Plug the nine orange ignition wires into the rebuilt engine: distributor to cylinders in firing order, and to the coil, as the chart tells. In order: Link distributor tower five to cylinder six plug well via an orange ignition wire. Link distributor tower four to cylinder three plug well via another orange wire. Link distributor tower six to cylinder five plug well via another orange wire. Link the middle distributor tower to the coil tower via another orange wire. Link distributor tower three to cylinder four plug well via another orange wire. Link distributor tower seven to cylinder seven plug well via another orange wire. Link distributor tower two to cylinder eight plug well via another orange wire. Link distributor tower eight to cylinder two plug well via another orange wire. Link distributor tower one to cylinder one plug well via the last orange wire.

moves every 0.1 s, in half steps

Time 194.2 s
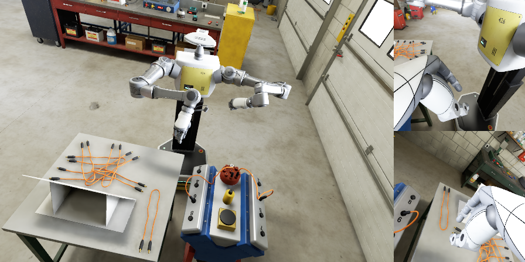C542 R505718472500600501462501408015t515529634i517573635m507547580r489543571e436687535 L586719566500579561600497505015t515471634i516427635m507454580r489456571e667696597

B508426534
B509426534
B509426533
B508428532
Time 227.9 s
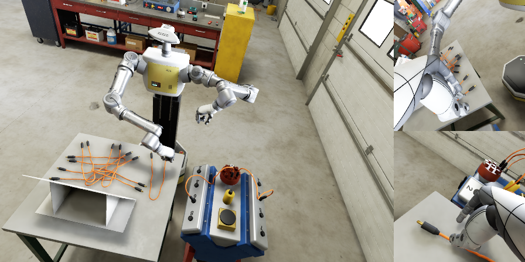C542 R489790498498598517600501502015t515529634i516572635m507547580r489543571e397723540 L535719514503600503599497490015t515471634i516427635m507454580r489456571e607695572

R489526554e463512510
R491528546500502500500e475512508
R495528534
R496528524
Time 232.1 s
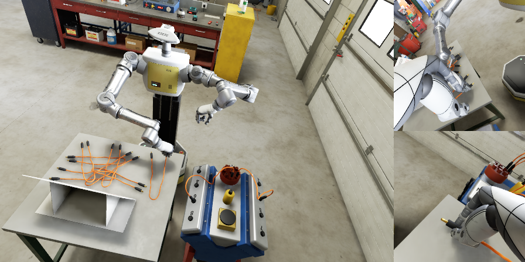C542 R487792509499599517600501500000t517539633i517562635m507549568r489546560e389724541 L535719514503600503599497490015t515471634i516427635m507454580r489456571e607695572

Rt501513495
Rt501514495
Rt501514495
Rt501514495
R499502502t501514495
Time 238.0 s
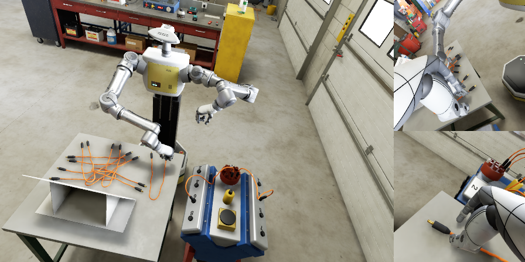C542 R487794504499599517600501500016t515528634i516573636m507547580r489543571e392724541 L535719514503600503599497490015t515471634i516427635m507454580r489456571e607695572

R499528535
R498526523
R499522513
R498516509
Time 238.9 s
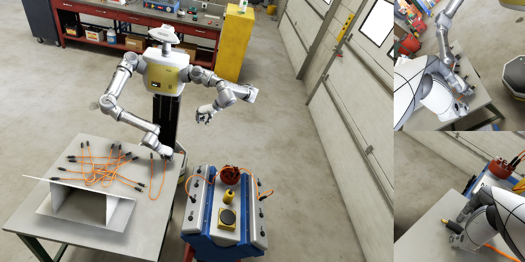C542 R487801509499599517600500500016t515528634i516573636m507547580r489543571e390728542 L535719514503600503599497490015t515471634i516427635m507454580r489456571e607695572

Rt500503501i500494500
Rt500504501i500494500
Rt501505500i501494500
Rt501506500i501494500
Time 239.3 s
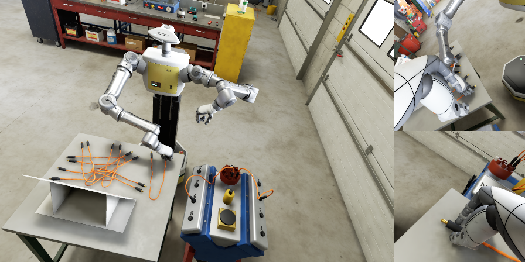C542 R487801509499599517600501500008t516532635i517566636m507547581r489543571e390728542 L535719514503600503599497490015t515471634i516427635m507454580r489456571e607695572

Rt501506500i501494500
Rt501506500i500494500
Rt501508497i501492497m500500499
Rt502521492i503479491m500500497r500501497
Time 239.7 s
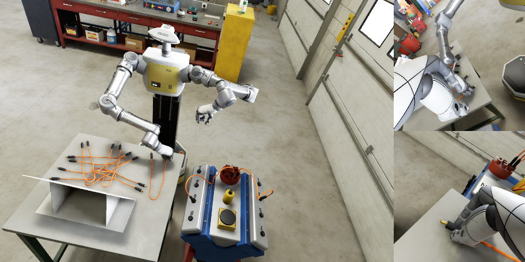C542 R487801509499599517600501500003t516535635i517562636m507547580r489543571e390728542 L535719514503600503599497490015t515471634i516427635m507454580r489456571e607696572

Rt504533485i507468483m500500496r500500497
Rt504536483i507467482r500500497
Rt504535483i507467482m500500497r500500497
Rt504534484m500500497r500500497
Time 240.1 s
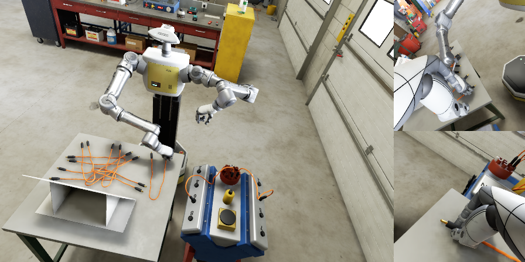C542 R487801509499599517600501500000t517539633i518559635m507547576r489544567e390728542 L535719514503600503599497490015t515471634i516427635m507454580r489456571e607696572

Rt504533485m500500497r500500497
Rt503533485m500500497r500501497
Rt503534484m500500497r500501497
Rt503534484m500500497r500501497
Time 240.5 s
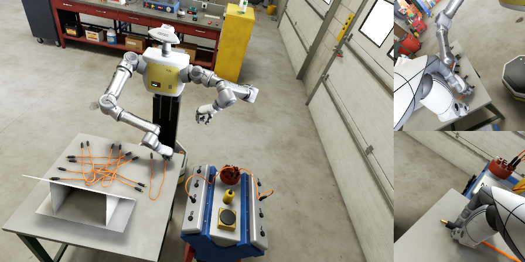C542 R487801509499599517600501500000t517538634i518559635m507547572r489545563e390728542 L535719514503600503599497490015t515471634i516427635m507454580r489456571e607695572

Rt503534484m500500497
R499496502t503534484m500500497r500501498
R499490502t503534484m500501497
R499478502t503534484r500502499
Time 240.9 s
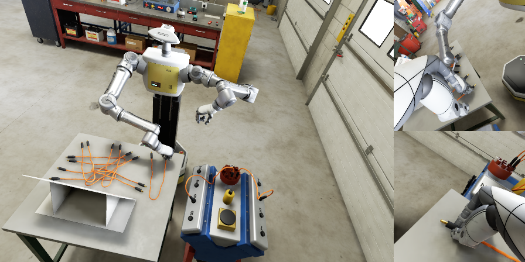C542 R487800509499599517600500500000t517538634i518559635m507548568r489546561e390728542 L535719514503600503599497490015t515471634i516427635m507454580r489456571e607695572

R499464502t503534484
R497458503t503534484
R497464503t503534484
R499478502t503534484
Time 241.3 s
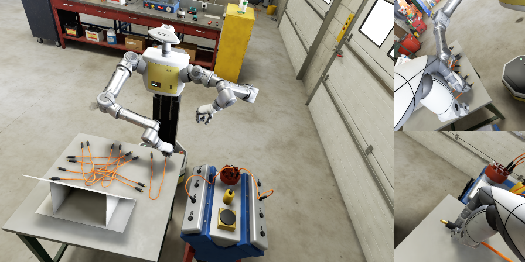C542 R487793509499599517600500500000t517538634i518559635m507548568r489547560e388724542 L535719514503600503599497490015t515471634i516427635m507454580r489456571e607695572

R501488504t503534484
Rt503534484
R499498502t503534484
Rt503534484i506469483
Rt503534484
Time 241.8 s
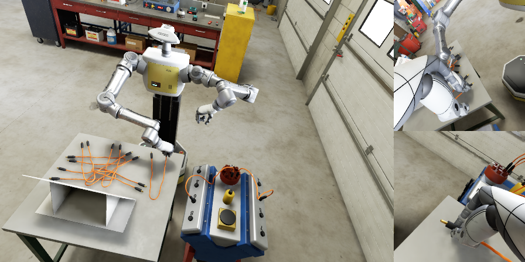C542 R487792509499599517600501500000t517538634i518559635m507548568r489547560e388724541 L535719514503600503599497490015t515471634i516427635m507454580r489456571e607696572

Rt503534484
R499494502500502500500t503534484
R498486501499504498500t503534484
R495474497498506494500t503534484
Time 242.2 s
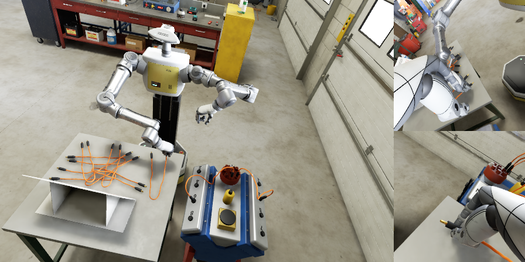C542 R487791509500598517600500499000t517538634i518559635m507548568r489547560e388723541 L535719514503600503599497490015t515471634i516427635m507454580r489456571e607695572

R495460495497510490500t503534484e478484502
R494442491497514488500t503534484
R493428487498518484500t503534484
R490420486497522482500t503534484
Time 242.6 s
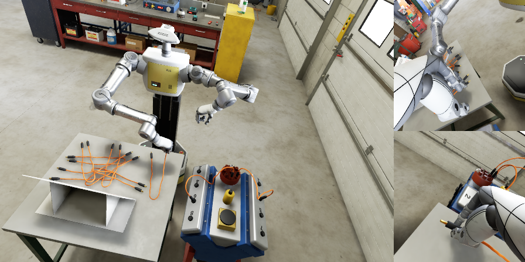C542 R487780507510598515599492490000t517538634i518559635m507548568r489547560e381719542 L535719514503600503599497490015t515471634i516427635m507454580r489456571e607695572

R490416486497524482500t503534484
R492414484497524480500t503534484e463472508
R491414482497522480500t503534484
R491414480497522480500t503534484
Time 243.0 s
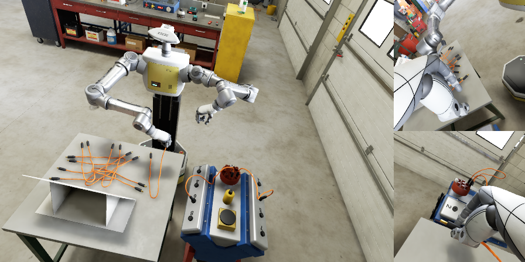C542 R486762502525596510594478474000t517538634i518559635m507548568r489547560e372713544 L535719514503600503599497490015t515471634i516427635m507454580r489456571e607695572

R491416480497524480500t503534484
R492418475497524480500t503534484
R491418473497524480500t503534484
R491420473497522480500t504534484
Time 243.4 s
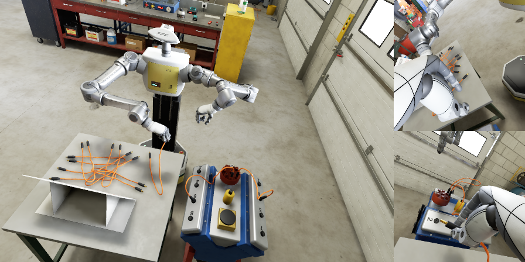C542 R485745496539592503584466459000t517538634i518559635m507548568r489547560e366710546 L535719514503600503599497490015t515471634i516427635m507454580r489456571e607695572

R491420473497522480500t504534484
R491418473497524480500t504534484
R491418473497524480500t504534484
R491420473497524480500t504534484
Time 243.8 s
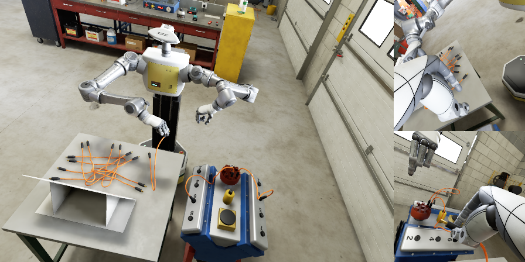C542 R484728490551586494571454446000t517538634i518559635m507548568r489547560e363712548 L535719514503600503599497490015t515471634i516427635m507454580r489456571e607695572

R491420473497524480500t504534484
R491420473495524481500t504534484
R493420473495524481500t504534484e514518496
R493420473497524480500t504534484
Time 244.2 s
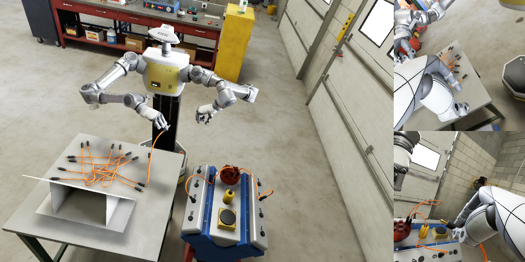C542 R483711483560578483554445437000t517538634i518559635m507548568r489547560e365715547 L535719514503600503599497490015t515471634i516427635m507454580r489456571e607695572

R493418473497522480500t504534484
R493420473495524481500t504534484
R492420475495524481500t504534484
R493420475495524481500t504534484
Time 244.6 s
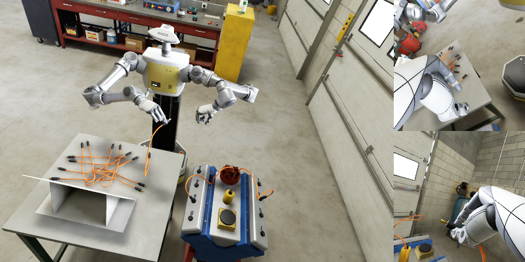C542 R482694476567569471535437430000t517538634i518559635m507548568r489547560e370718545 L535719514503600503599497490015t515471634i516427635m507454580r489456571e607695572

R493418473495524483500t504534484
R493418473497524482500t504534484
R493420475497524480500t504534484
R496422476495522481500t504534484
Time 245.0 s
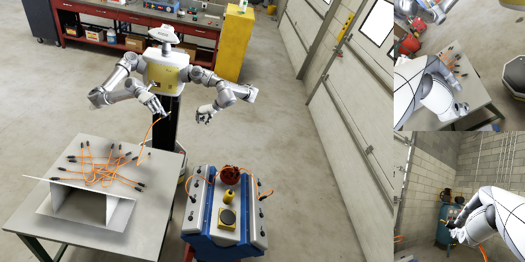C542 R481677470570559459514433427000t517538634i518559635m507548568r489547560e379718542 L535719514503600503599497490015t515471634i516427635m507454580r489456571e607695572

R494422479496522485500t504534483e544484485
R495424483497518488500t504534483e537470484
R497428488497514490500t504534483e529464486
R498432494496508493500t504534484
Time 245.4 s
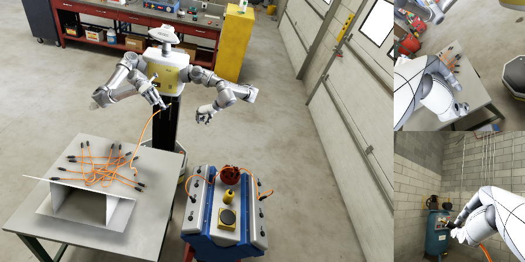C542 R481662465569552450498432427000t517539633i518559635m507548568r489547560e387712539 L535719514503600503599497490015t515471634i516427635m507454580r489456571e607696572

R498434499497504497500t504534484
R497438503t504534484
R497436505t504534484
R497436505t504534484
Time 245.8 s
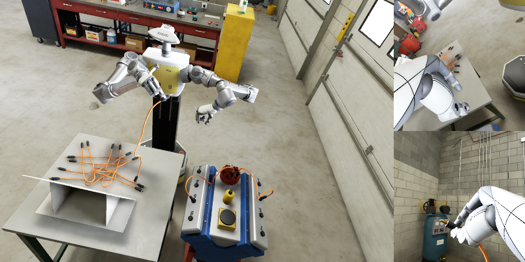C542 R481648464569550448496431428000t517539634i518559635m507548568r489547560e389703538 L535719514503600503599497490015t515471634i516427635m507454580r489456571e607695572

R497438505t504534484
R497438503t503531486i505472486
R497440503t503532485i505471485
R497444505t504534484i506469483
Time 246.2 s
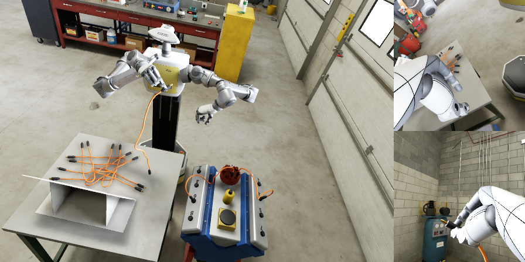C542 R481636464569550448496431428000t517539634i518559635m507548568r489547560e391693537 L535719514503600503599497490015t515471634i516427635m507454580r489456571e607695572

R497454505t503534484
R497464505t503534484e508468500
R497476503t503534484e504478501
R497486505t503534484e501488502
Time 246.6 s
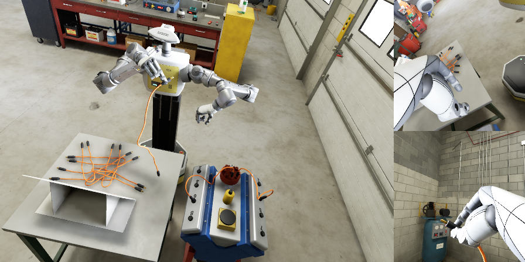C542 R481629464569550448496431428000t517539634i518559635m507548568r489547560e392686538 L535719514503600503599497490015t515471634i516427635m507454580r489456571e607695572

Rt503534484e506498498
Rt503534484
Rt503534484
Rt503534484
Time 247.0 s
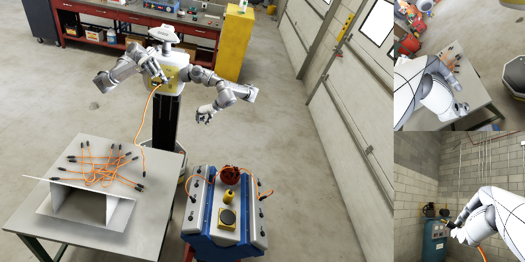C542 R480628464569550448496431428000t517539634i518559635m507548568r489547560e392686538 L535719514503600503599497490015t515471634i516427635m507454580r489456571e608695572

Rt503534484
Rt503534484
R497496505t503534484
Rt503534484
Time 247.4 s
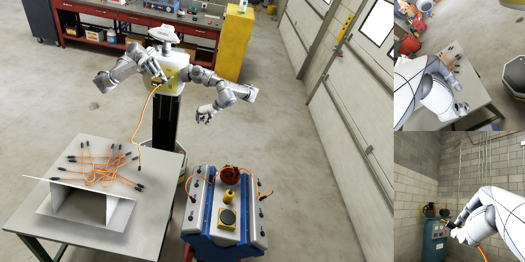C542 R480628464569550448496431428000t517539634i518559635m507548568r489547560e392686538 L535719514503600503599497490015t515471634i516427635m507454580r489456571e608695572

Rt503534484
Rt503534484
Rt503534484
Rt503534484
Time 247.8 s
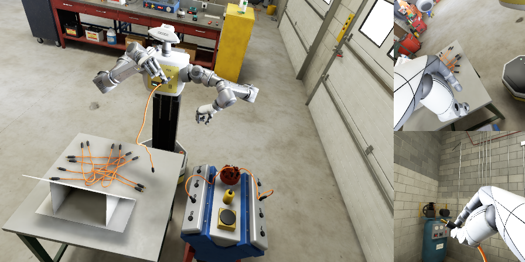C542 R480628464569550448496431428000t517539634i518559635m507548568r489547560e392686538 L535719514503600503599497490015t515471634i516427635m507454580r489456571e608695572

Rt503534484
Rt503534484
Rt503534484
Rt503534484
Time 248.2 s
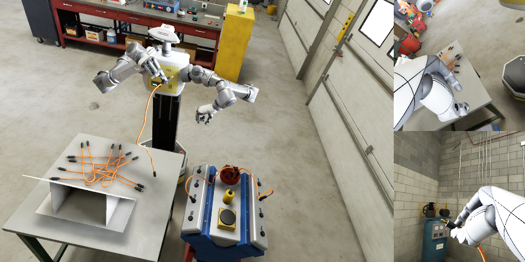C542 R480628464569550448496431428000t517539634i518559635m507548568r489547560e392686538 L535719514503600503599497490015t515471634i516427635m507454580r489456571e608695572

Rt503534484
Rt503534484
Rt503534484
Rt503534484
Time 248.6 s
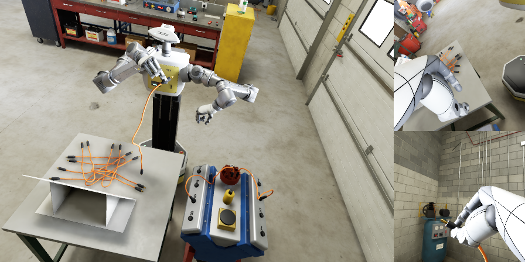C542 R480628464569550448496431428000t517539634i518559635m507548568r489547560e392686538 L535719514503600503599497490015t515471634i516427635m507454580r489456571e608695572

Rt503534484
Rt503534484
Rt503534484
R498498509t503534484 L496498499
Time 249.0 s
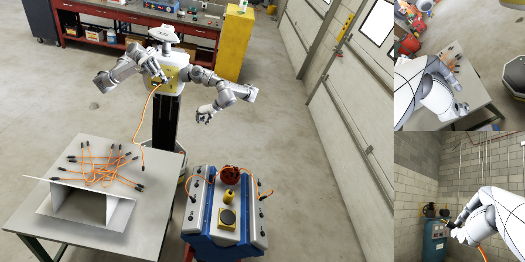C542 R480628464569550448496431428000t517539634i518559635m507548568r489547560e392686538 L535719514503600503599497490015t515471634i516427635m507454580r489456571e608695572

R502498516t503534484 L494500493
R507500527t503534484 L491504482
R513502540t502534484 L490506470
R521502557t502534484 L486510454
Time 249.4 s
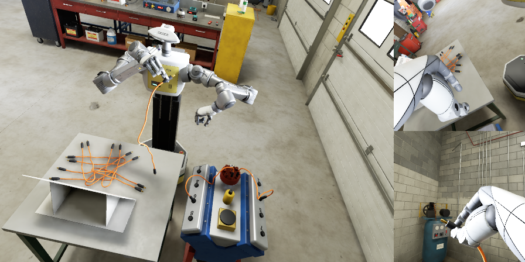C542 R482628468569550448496431428000t517539634i518559635m507548568r489547560e392687537 L534720511503600503599497490015t515471634i516427635m507454580r489456571e605697568

R526502570t502534484e504506499 L483512442
R532504583t502534484e510498499 L478514431
R533504588t502534484e514498498 L476516424
R534508584t502534484e518500497 L475516420
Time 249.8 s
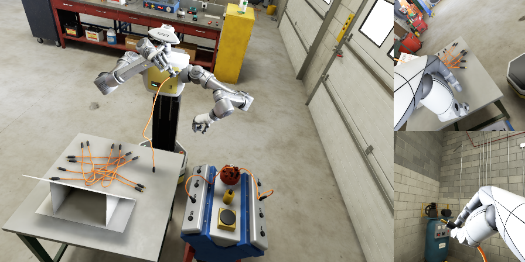C542 R488630484569550448496431428000t517539634i518559635m507548568r489547560e394688537 L531723496503600504599498490015t515471634i516427635m507454580r489456571e597702557

R530512575t502534484e518502497 L475516420498498499500
R524520560t502534484e512512497 L476518424
R517526543t502534484e510516497 L478516429
R510534522t502534484e501526498 L481512441
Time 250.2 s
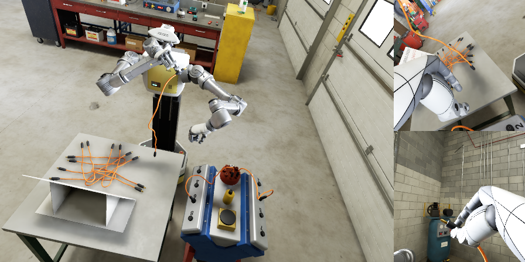C542 R494634497569550448496431428000t517539634i518559635m507548568r489547560e397689537 L527727479503600505600498491015t515471634i516427635m507454580r489456571e585704545

R503542505t502534484 L484508453
R497544490500500500500t502534484 L490506468
R495546481t502534484 L493504479
R493546473t502534484 L496498491
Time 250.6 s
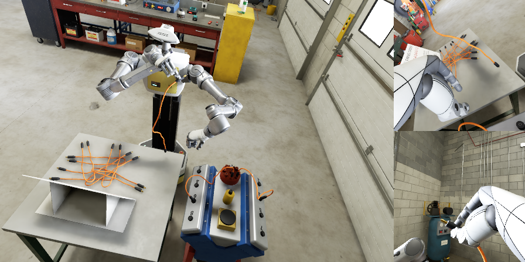C542 R494643495569550447496431428000t517539634i518559635m507548568r489547560e396697537 L525729471503600504600497491015t515471634i516427635m507454580r489456571e578704540

R491546465t502534484
R487544458t502534484
R487542452t502534484e487538505
R486538446t502534484e489532505
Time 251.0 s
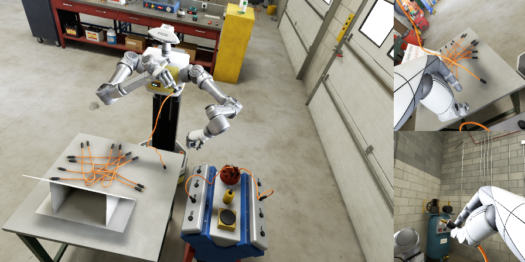C542 R493653486569550448496431428000t517539634i518559635m507548568r489547560e393706537 L525729470503600503600497491015t515471634i516427635m507454580r489456571e578704540

R483534442t502534484e491528504
R481530437t502534484e493526504
R480524433t502534484e495518503
R480520431t502534484e500508500
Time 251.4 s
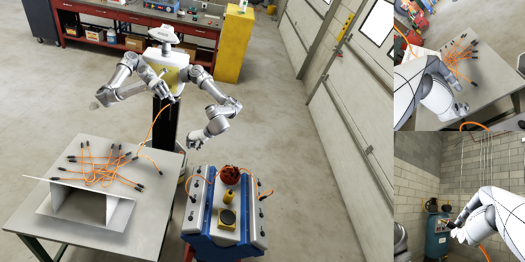C542 R490659474569550448496431428000t517539634i518559635m507548568r489547560e392710538 L525729470503600503600497491015t515471634i516427635m507454580r489456571e578704540

R479518429t502534484e502504499
R480516431t502534484
R481514435t502534484
R484510446t502534484
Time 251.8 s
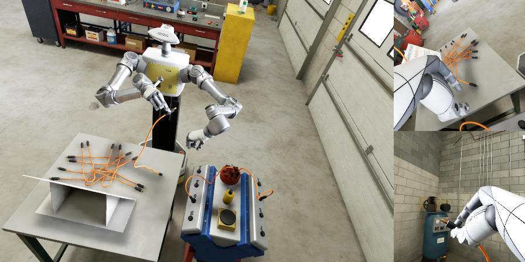C542 R486664456569550448496431428000t517539634i518559635m507548568r489547560e392710538 L525729470503600503600497491015t515471634i516427635m507454580r489456571e578704540

R487506458t502534484
R489504474t502534484
R492502484t502534484
R494500493t502534484
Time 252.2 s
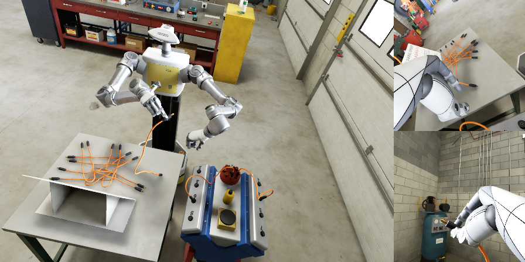C542 R485665449569550448496431428000t517539634i518559635m507548568r489547560e393710538 L525729470503600503600497491015t515471634i516427635m507454580r489456571e578704540

Rt502534484
Rt501534484
Rt501534484
Rt501534484
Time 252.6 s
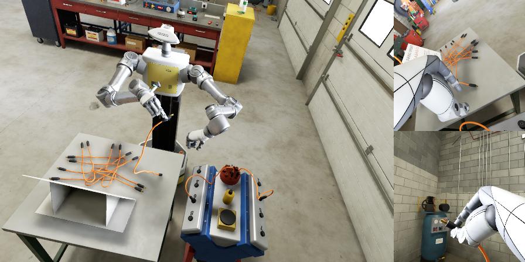C542 R485666449569550448496431428000t517539634i518559635m507548568r489547560e393710538 L525729470503600503600497491015t515471634i516427635m507454580r489456571e578704540

Rt501534484
Rt501534484
Rt501534484 L497498503
Rt501534484
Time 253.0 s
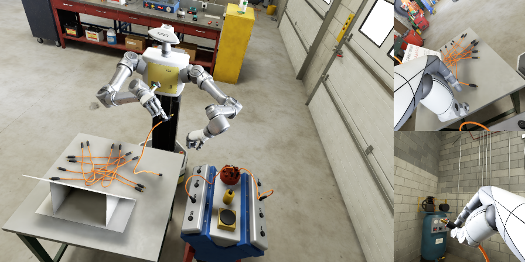C542 R485666449569550448496431428000t517539634i518559635m507548568r489547560e393710538 L524729470503600503600497491015t515471634i516427635m507454580r489456571e578704540

Rt501534484
Rt501534484
Rt501534484
Rt501534484
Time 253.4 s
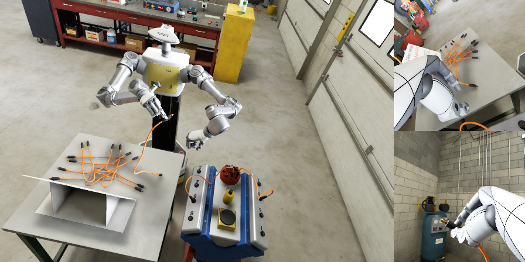C542 R485666449569550448496431428000t517539634i518559635m507548568r489547560e393710538 L524729470503600503600497491015t515471634i516427635m507454580r489456571e577704540

Rt501534484
Rt501534484
Rt501534484
Rt501534484
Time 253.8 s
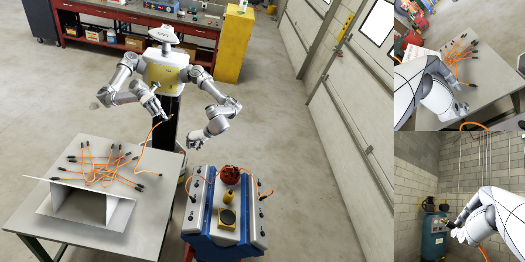C542 R485666449569550448496431428000t517539634i518559635m507548568r489547560e393710538 L524729470503600503600497491015t515471634i516427635m507454580r489456571e577704540

Rt501534484
Rt501534484
Rt501534484
Rt501534484
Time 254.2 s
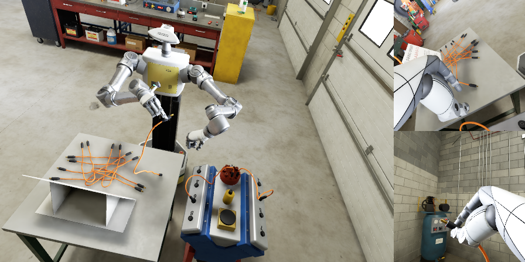C542 R485666449569550448496431428000t517539634i518559635m507548568r489547560e393710538 L524729470503600503600497491015t515471634i516427635m507454580r489456571e578704540

Rt501534484
Rt501534484
Rt501534484
Rt501534484
Rt501534484
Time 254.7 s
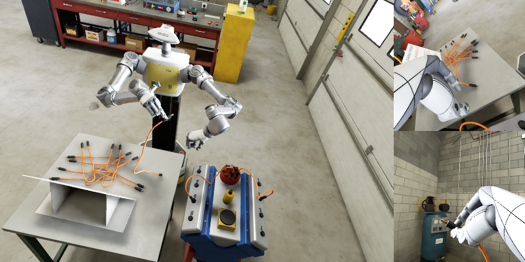C542 R485666449569550448496431428000t517539634i518559635m507548568r489547560e393710538 L524729470503600503600497491015t515471634i516427635m507454580r489456571e578704540

Rt501534484
R499498504t501534484 L497498503
R500500508t501534484 L486504504498502501500
R504500515t501534484 L474512505496504501500
R508502525t501534484 L456526505494508502500
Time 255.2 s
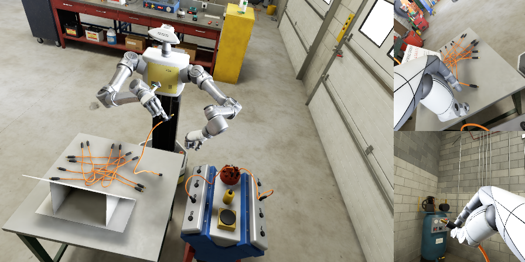C542 R485666450569550448496431428000t517539634i518559635m507548568r489547560e393711538 L522730470503600502599497490015t515471634i516427635m507454580r489456571e577705539

R513504534t501534484 L438538508492512500500
R512504530t500534484 L425548507490514501500
R508502523t500534484 L419552507490514503500
Rt500534484 L419554507490514503500
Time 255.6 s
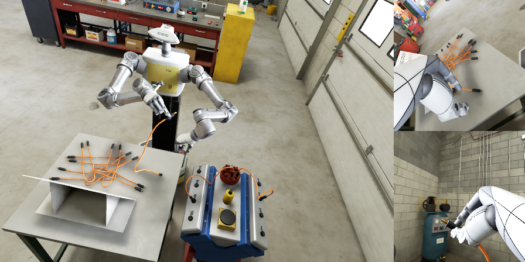C542 R488667455569550447495431428000t517539634i518559635m507548568r489547560e394713538 L508740470502600496598497481015t515471634i516427635m507454580r489456571e572712537

R500498506t500534484 L419552507488514503500e461532485
Rt500534484 L421554508489514505500
Rt500534484 L427556507489514505500
Rt500534484 L438566508489514505500
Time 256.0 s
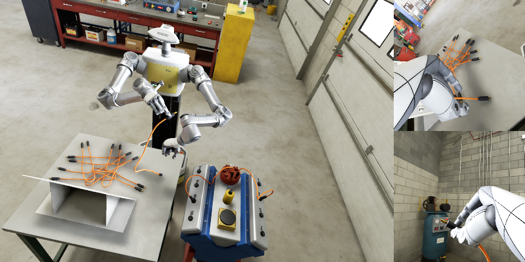C542 R488667455569550448496431428000t517539634i518559635m507548568r489547560e394713538 L492752470499599489596497471015t515471634i516427635m507454580r489456571e564720534

Rt500534484 L448572507489516505500
Rt500534484 L460578506491514504500
Rt500534484 L470576504491512504500
Rt500534484 L479562506493510504500
